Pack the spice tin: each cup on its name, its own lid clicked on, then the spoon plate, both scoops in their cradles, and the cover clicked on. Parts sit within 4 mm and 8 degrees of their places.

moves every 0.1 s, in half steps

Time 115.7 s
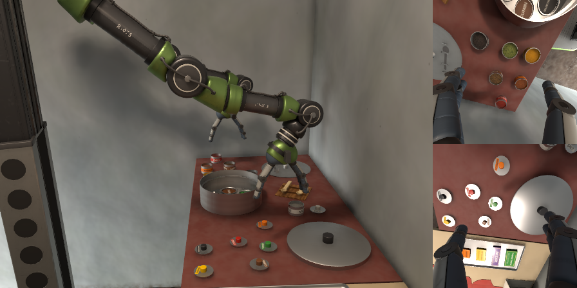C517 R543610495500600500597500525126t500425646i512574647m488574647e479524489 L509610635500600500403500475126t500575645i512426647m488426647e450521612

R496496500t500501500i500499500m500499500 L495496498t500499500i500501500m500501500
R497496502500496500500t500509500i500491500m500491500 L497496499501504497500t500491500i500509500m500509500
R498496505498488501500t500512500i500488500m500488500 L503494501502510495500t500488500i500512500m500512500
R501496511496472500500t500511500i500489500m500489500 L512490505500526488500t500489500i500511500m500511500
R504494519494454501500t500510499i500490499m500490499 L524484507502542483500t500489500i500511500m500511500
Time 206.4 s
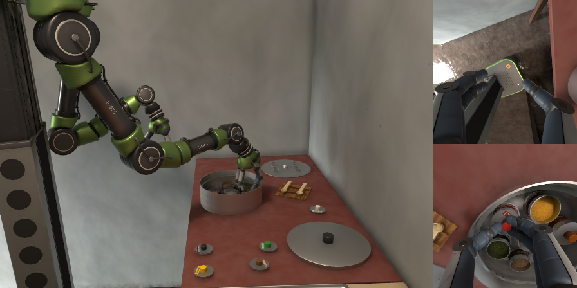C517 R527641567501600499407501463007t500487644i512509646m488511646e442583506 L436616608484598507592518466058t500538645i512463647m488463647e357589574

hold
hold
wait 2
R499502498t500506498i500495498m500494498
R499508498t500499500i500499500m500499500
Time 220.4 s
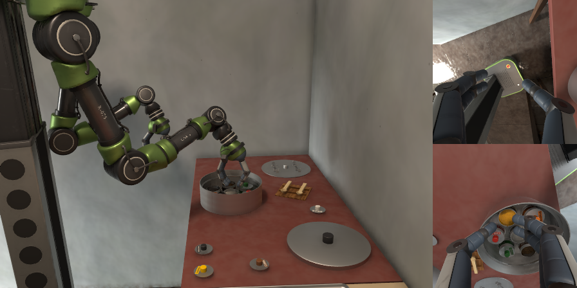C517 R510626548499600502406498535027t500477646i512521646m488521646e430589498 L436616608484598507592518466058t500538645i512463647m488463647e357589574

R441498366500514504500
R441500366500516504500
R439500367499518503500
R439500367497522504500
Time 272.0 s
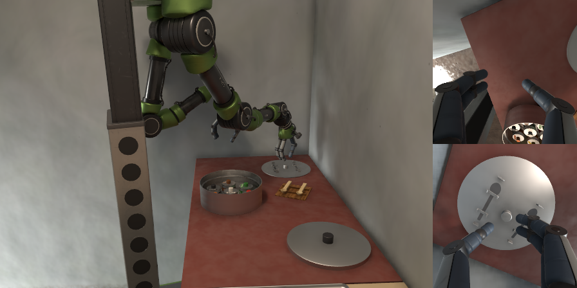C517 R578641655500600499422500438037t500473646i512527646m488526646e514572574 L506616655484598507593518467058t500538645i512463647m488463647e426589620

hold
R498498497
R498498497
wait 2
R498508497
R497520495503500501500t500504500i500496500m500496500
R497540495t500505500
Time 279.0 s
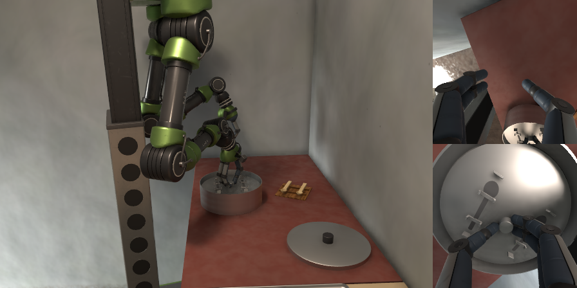C517 R510637576499600500426499433021t500481644i512519646m488519646e462582485 L506616654484598507593518467058t500538645i512463647m488463647e427589620

hold
R500494500t500497500i500502500m500502500
R502482499t500497500m500503500
R516460505500512500500
R542440513500532500500t500499500
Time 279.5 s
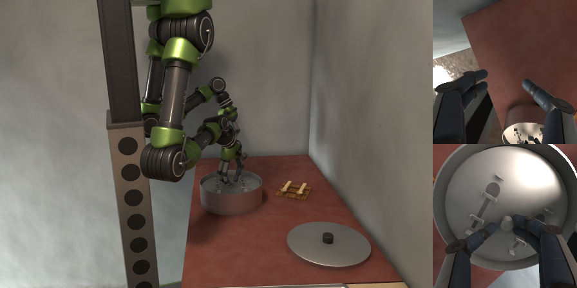C517 R511633576499600500424499435026t500478644i512521646m488521646e462582486 L506616654484598507593518467058t500538645i512463647m488463647e427589620

R574438525500556500500t500499501i500501500
R604456534499572498500
R624478541499580498500
R637492545499582498500
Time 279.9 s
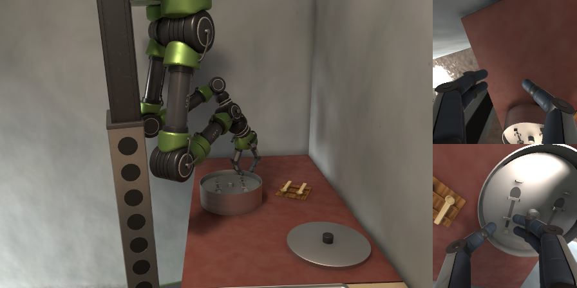C517 R527627581499600500405499469028t500477645i512522646m488521646e465588501 L506616654484598507593518467058t500538645i512463647m488463647e427589620

R643498546499580498500
R644498545499578498500
R642506545499574498500
R636522543498572497500
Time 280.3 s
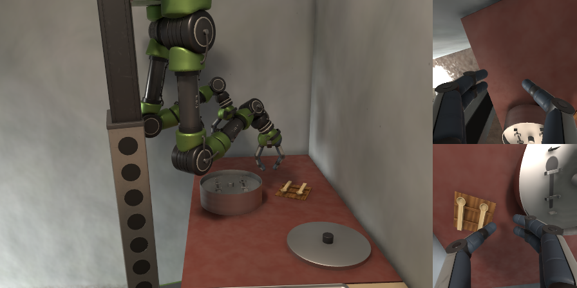C517 R551627589499600501401499512028t500477645i512522646m488522646e478593524 L506616655484598507593518467058t500538645i512463647m488463647e427589620

R620548538498564497500
R593576528498556497500
R561586519499542498500
R530576508
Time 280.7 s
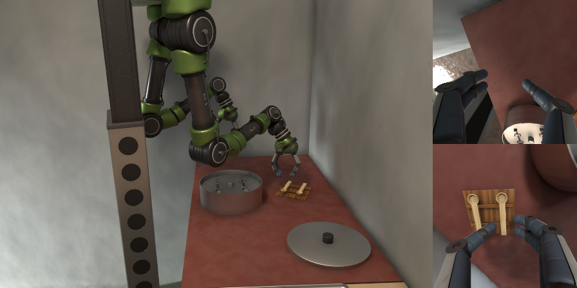C517 R566639593500600500409500541028t500477645i512522646m488522646e491592537 L506616655484598507593518467058t500538645i512463647m488463647e427589620

R511552503
R502528499
hold
hold
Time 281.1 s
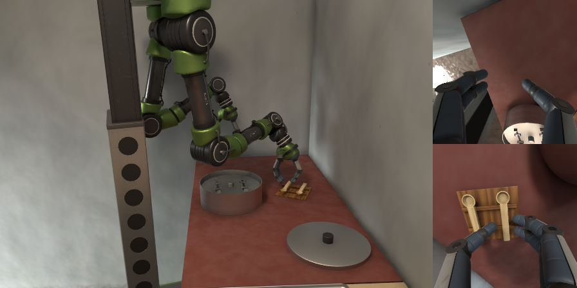C517 R567644594500600500410500543028t500477645i512522646m488522646e492591538 L506616654484598507593518467058t500538645i512463647m488463647e427589620

hold
hold
R497498499
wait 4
R499498498
hold
hold
R499510498500502500500t500505500i500496500m500496500
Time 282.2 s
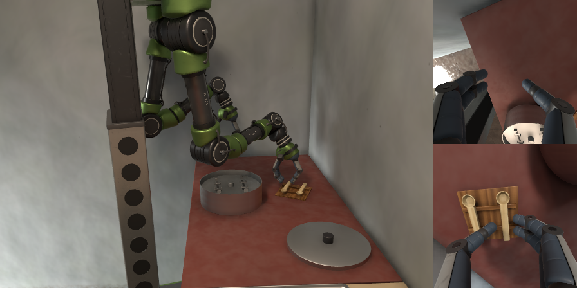C517 R567644594500600500410500543028t500477645i512522646m488521646e492591538 L506616655484598507593518467058t500538645i512463647m488463647e427589620

R499524498
R499534498t500505500
R497536499t500505500i500496500m500496500
R497524499t500505500i500496500m500496500
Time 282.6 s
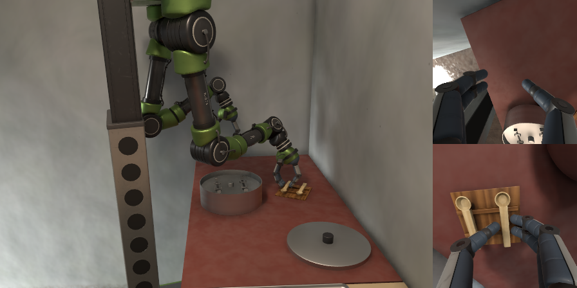C517 R567649594500600500410500544016t500484645i512517646m488517646e492591538 L506616655484598507593518467058t500538645i512463647m488463647e427589620

R496514497t500505500m500496500
Rt500505500i500496500m500496500
Rt500499500i500496500m500501500
R499500498t500502499i500499500m500499500
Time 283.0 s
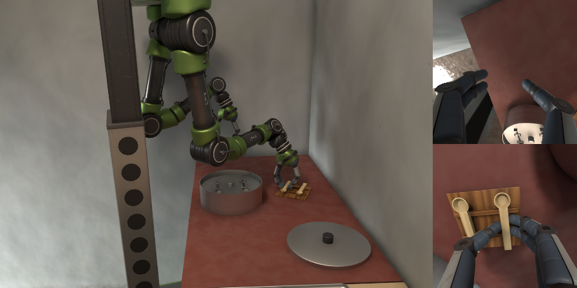C517 R566650593500600500410500544012t500485646i512514647m488515647e492591538 L506616655484598507593518467058t500538645i512463647m488463647e427589620

Rt500505498i500498499m500497499
Rt500509496i500496498m500494498
Ri500495498m500494498
Rt500508497i500494498m500493498
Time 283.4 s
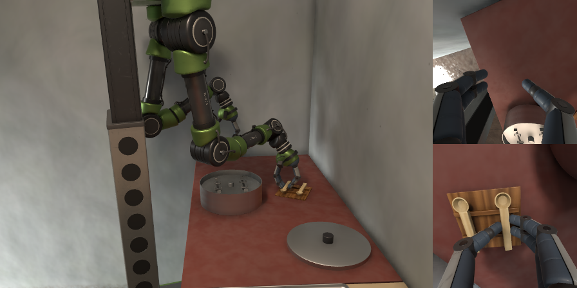C517 R567650593500600500410500544010t500488644i512515646m488515646e492591538 L506616655484598507593518467058t500538645i512463647m488463647e427589620

hold
R497490499
R499478498
R497450499500498500500
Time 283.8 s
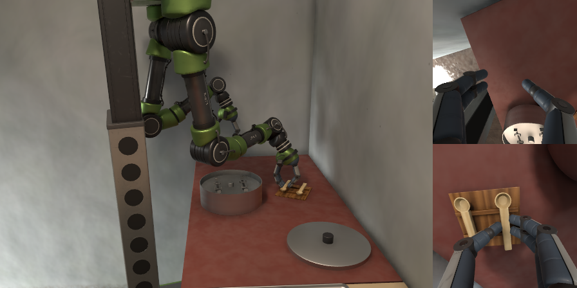C517 R567648593500600500410500544010t500488645i512515646m488515647e492591538 L506616655484598507593518467058t500538645i512463647m488463647e427589620

R494418497500494500500
R474396490500486500500
R446390477500478500500
R414408465500470500500
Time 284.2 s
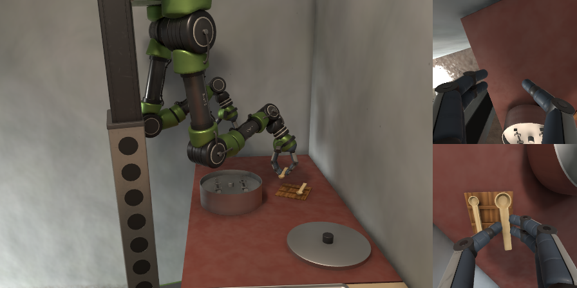C517 R562633592500600500407500536010t500488645i512515646m488515647e489592536 L506616655484598507593518467058t500538645i512463647m488463647e427589620

R387438453500466500500
R370468447500462500500
R360490443501460502500
R361500445501458502500
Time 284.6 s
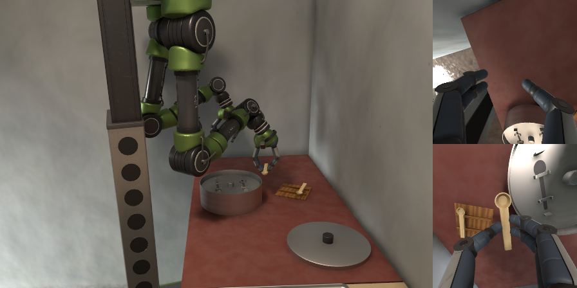C517 R541627584501600500401501516010t500488645i512515646m488515647e476593521 L506616655484598507593518467058t500538645i512463647m488463647e427589620

R367502446501458502500
R387502453501462502500
R414502465499472503500
R447502479499482503500
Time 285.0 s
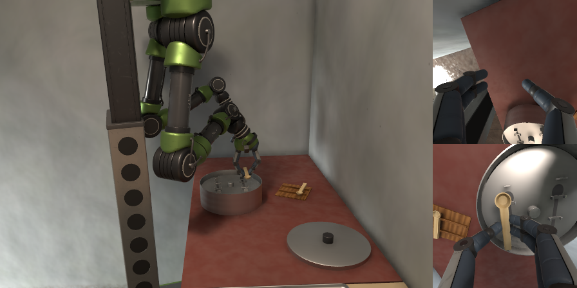C517 R524627576501600500400501496010t500488645i512515646m488515647e467589502 L506616654484598507593518467058t500538645i512463647m488463647e427589620

R472500491
R489500497500496500500
hold
Rt500506498i500493497m500493497
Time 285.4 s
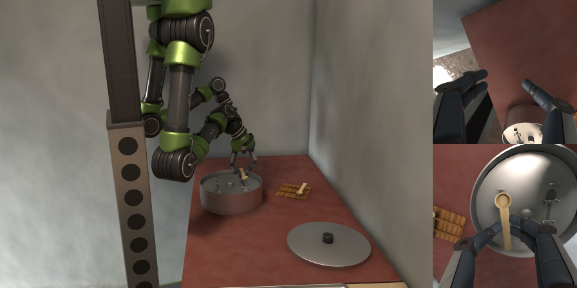C517 R522627576500600500400500493010t500488645i512515646m488515647e467588498 L506616654484598507593518467058t500538645i512463647m488463647e427589620

R499500498
hold
hold
hold
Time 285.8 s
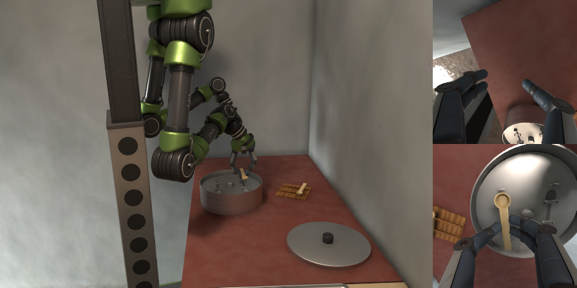C517 R522627576500600500400500493010t500487645i512514646m488514646e467588498 L506616654484598507593518467058t500538645i512463647m488463647e427589620

R500512500501500502500
R503524501499502503500
R503538501
R503544501499502503500t500506498i500496498m500496498
